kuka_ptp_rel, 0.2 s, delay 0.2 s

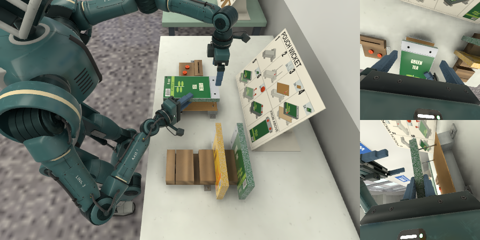R joints 11 29 -47 117 -31 -23 147, 469 -13 106, 82 57 -1, -1 0 -100, 20. L joints 102 3 -101 49 107 -90 35, 581 24 196, 0 -1 -100, -17 -99 1, 110. Torso joints 381. Base. Camera 340 -590 762, 9 59 -80, 99 -16 -1

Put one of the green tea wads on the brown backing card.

R: PTP_REL {A1 0.62, A2 0.37, A3 -1.38, A4 -1.36, A5 -0.08, A6 -0.63, A7 -1.27}
R: GRIP(8.6)
L: PTP_REL {A1 0.02, A2 0.03, A3 0.00, A4 0.06, A5 0.00, A6 0.01, A7 0.03}
